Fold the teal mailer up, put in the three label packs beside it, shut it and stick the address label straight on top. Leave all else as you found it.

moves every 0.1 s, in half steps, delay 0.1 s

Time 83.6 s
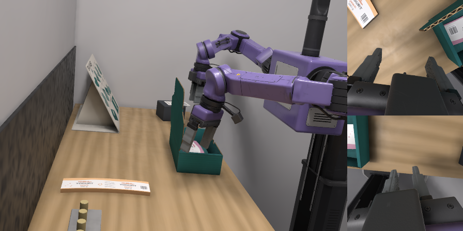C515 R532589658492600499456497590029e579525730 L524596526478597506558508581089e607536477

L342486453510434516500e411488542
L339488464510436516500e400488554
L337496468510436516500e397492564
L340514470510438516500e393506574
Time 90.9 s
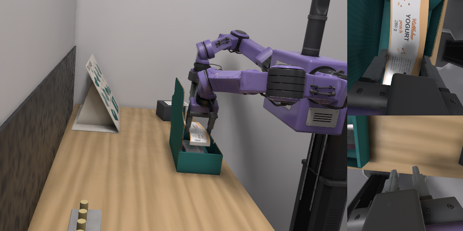C515 R532589658492600499456497590029e579525730 L533602590496592539599500510068e576536497

L500560503
L500562503
L499560502
L499552502
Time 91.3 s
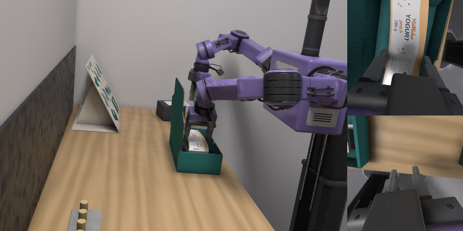C515 R532589658492600499456497590029e579525730 L533611591496592539599500510068e574539498

L500538500
L500526500500500500518
hold
hold
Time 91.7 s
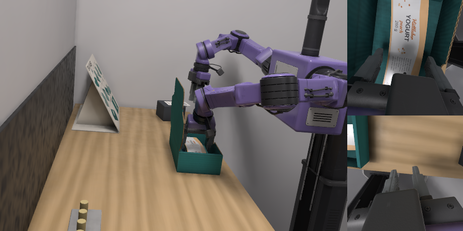C515 R532589658492600499456497590029e579525730 L533617591496592539599500510086e573542499

hold
R501496496500502500500 L501494498
R502474476501508498500 L501466498e508488491
R508450451500514497497 L501432498e509472492
R509430431501520496500 L500404500e513462488
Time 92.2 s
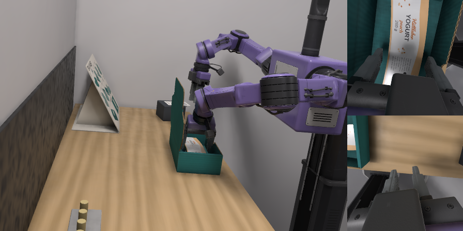C515 R532589657492600499457497590029e579524729 L533617591496592539599500510086e573542499

R511422423500522494497 L502394491501496498500
R511420420500522494500 L508408454497482495500
R511420420498522493497 L518428409492464488497
R508422417497522495500 L526444375489450482500e589466431
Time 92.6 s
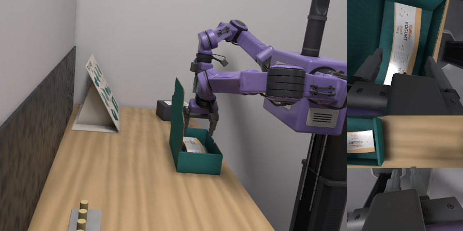C515 R533577646494600500468498595023e573512720 L533601589495592539599500513086e577535496

R504424416498522496497 L531450357487444481497e601478429
R496428412498520496500e479444421 L530452352487442481500e604488434
R488434413500518494497e477450414 L528452352486442480497e604492444
R477442411500516494500e472460410 L522454352487442478500e597498455
